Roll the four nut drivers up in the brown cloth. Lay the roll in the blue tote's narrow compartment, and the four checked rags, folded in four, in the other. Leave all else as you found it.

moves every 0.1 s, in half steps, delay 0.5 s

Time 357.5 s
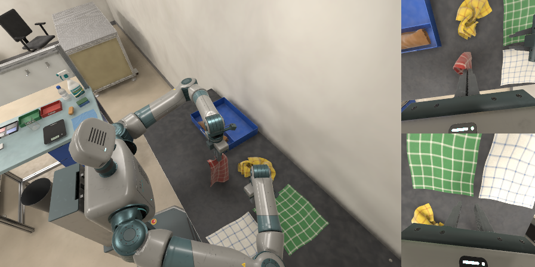C549 R535760355500600500414499449038e523691271 L495718396499600500551500414002e459662473

L513480608e447496546
L514484609
L516490611
L516494611
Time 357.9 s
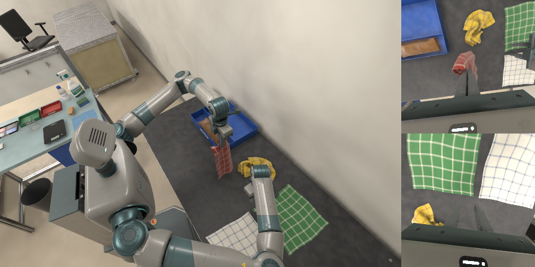C549 R535760355500600500414499449038e523691271 L499710412499600500551500414002e450656481

L514498609
L511498609
L511498609
L511498609
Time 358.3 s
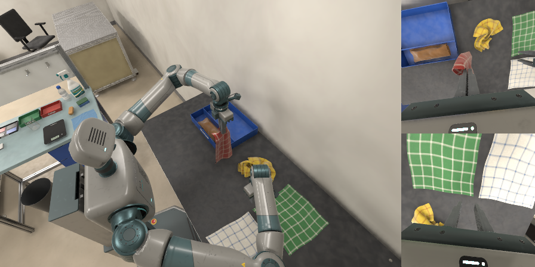C549 R535760355500600500414499449038e523691271 L502707431499600499551500414002e441656489

L511498609e469506519
L509498609e472502517
L509498609e479502512
L509498609e482502510
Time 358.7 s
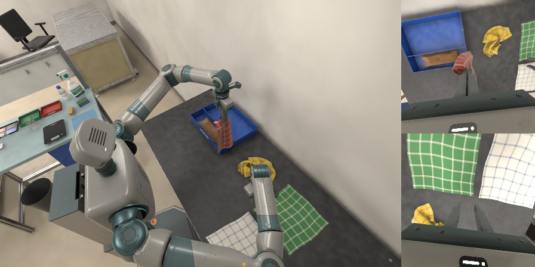C549 R535760355500600500414500449038e523691271 L504706450499600499551500414002e434658494

L509498609
L507498608
L507500599
L506504589
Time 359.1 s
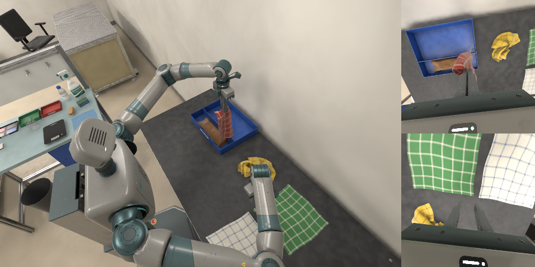C549 R535760355500600500414500449038e523691271 L506706469499600499551500414002e428659498

L506512578
L505518568
L504526561
L504530555
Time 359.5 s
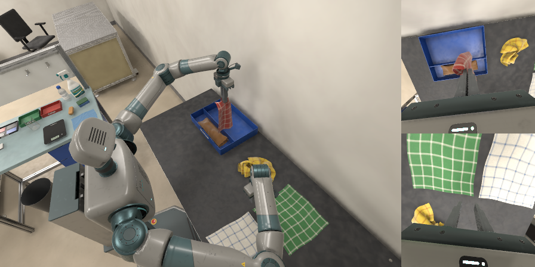C549 R535760355500600500414500449038e523691271 L508707488499600499551500414002e426659499

L502532551
L501530544
L501524533
L501516524
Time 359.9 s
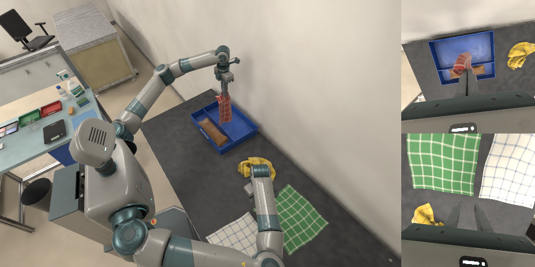C549 R535760355500600500414500449038e523691271 L509709502499600499551500414002e426661499

hold
L499502504501500499500
hold
hold
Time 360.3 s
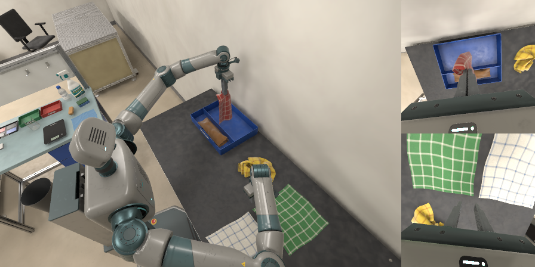C549 R535760355500600500414499449038e523691271 L510715511499600499551500414002e427664499

L497496497
hold
hold
L499496496
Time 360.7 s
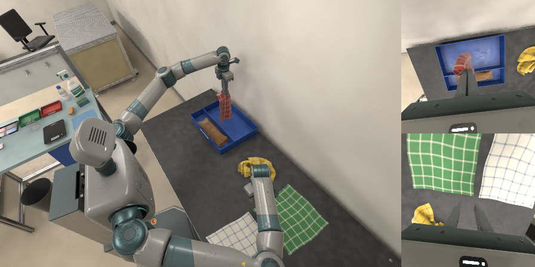C549 R535760355500600500414499449038e523691271 L510717513500600500551500414002e427664499

hold
L500496494
L499496496
Le509494494
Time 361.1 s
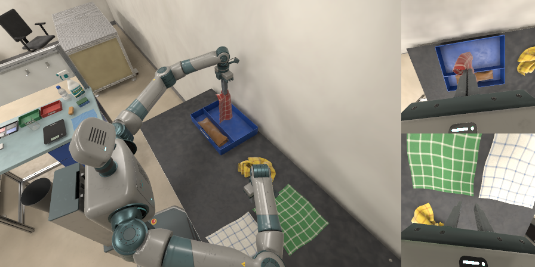C549 R535760355500600500414499449038e523691271 L510717513500600500551500414002e426664499

hold
hold
hold
hold
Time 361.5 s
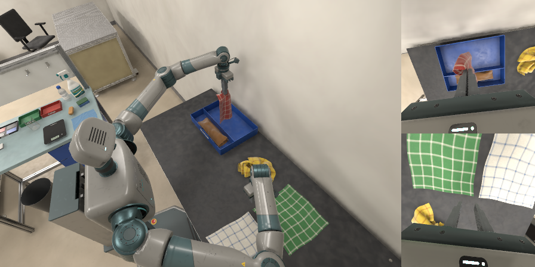C549 R535760355500600500414499449038e523691271 L510717513500600500551500414002e427664499

hold
L497502500
L497508506
L497518514
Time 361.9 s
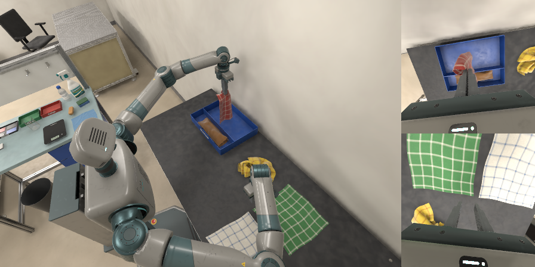C549 R535760355500600500414499449038e523691271 L510717513500600500551500414002e426663499

L497524520
L495528524
L493530524
L490530524
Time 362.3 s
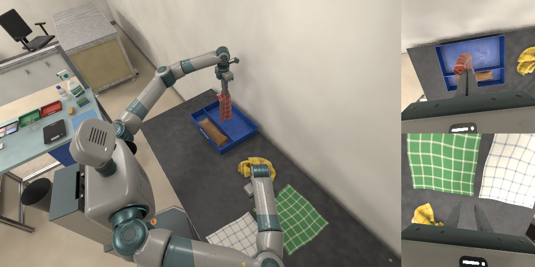C549 R535760355500600500414499449038e523691271 L510717514500600500551500414002e426664499

L487528524
L486526525
L484526524
L483524525
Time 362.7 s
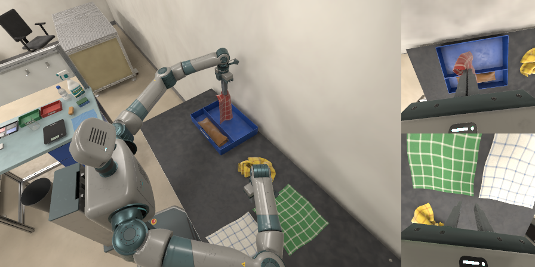C549 R535760355500600500414499449038e523691271 L509722518500600500551500414002e426666499

L481522527
L481522527
L481522527
L481522527
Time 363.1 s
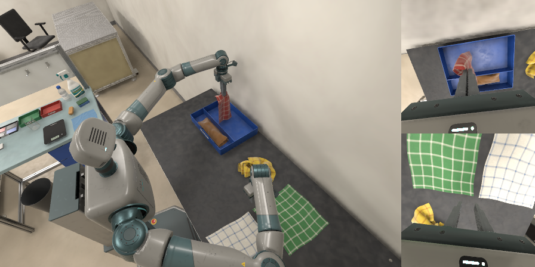C549 R535760355500600500414499449038e523691271 L507727522500600500551500414002e425669500

L481522527
L481522527
L480524525
L480524525
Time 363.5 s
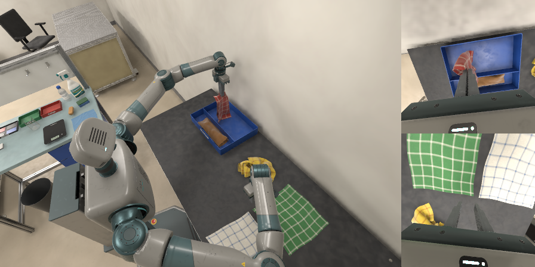C549 R535760355500600500414499449038e523691271 L504732527500600500551500414002e423671501

L481524524e500508500
L481522524e506504500
L481524524
L481524524
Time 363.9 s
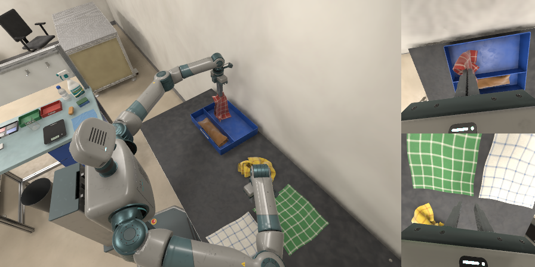C549 R535760355500600500414499449038e523691271 L501736532500600500551500414002e421673502

L481526524
L480526522
L481526521
L481524521
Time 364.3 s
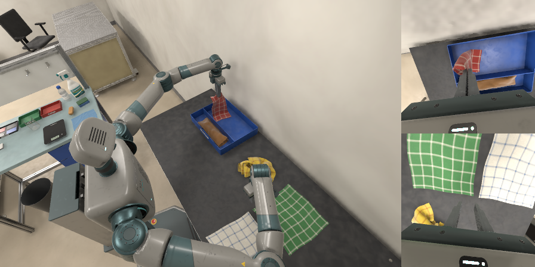C549 R535760355500600500414499449038e523691271 L498741537500600500551500414002e420674503

L481526521
L481528521
L481528521
L483528520
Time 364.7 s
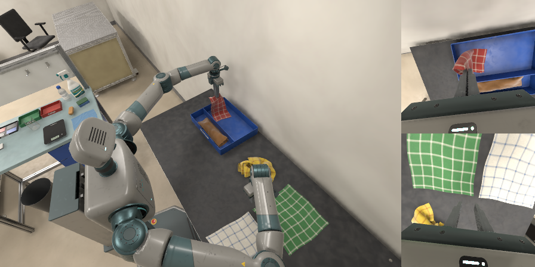C549 R535760355500600500414499449038e523691271 L495746541500600500551500414002e418676503

L483528520
L484524515
L490516510
L493508504
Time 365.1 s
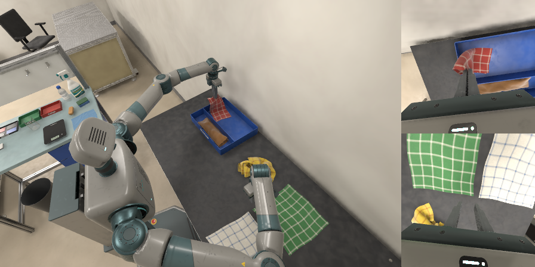C549 R535760355500600500414499449038e523691271 L493751546500600500551500414002e418679503

hold
hold
hold
hold
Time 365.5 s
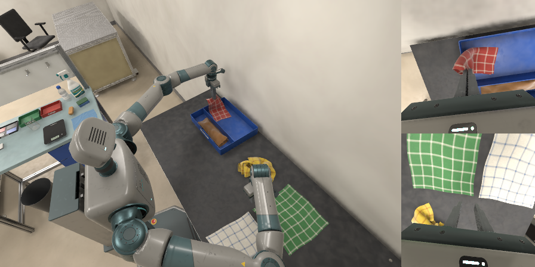C549 R535760355500600500414499449038e523691271 L490756549500600500551500414002e417681503

hold
hold
hold
hold
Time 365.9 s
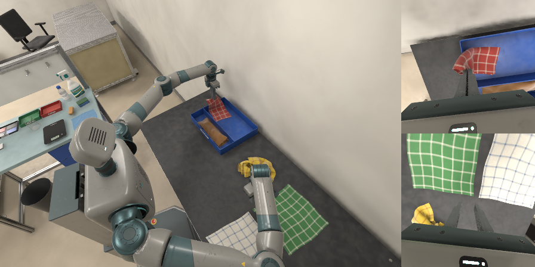C549 R535760355500600500414499449038e523691271 L490757549500600500551500414002e417682503

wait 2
L504500493501502501500
L511502489506506503500
L520508483510510504500
L524510479515514507500
L526512472517516509500
L523514469520516509500
L516514465520516509500
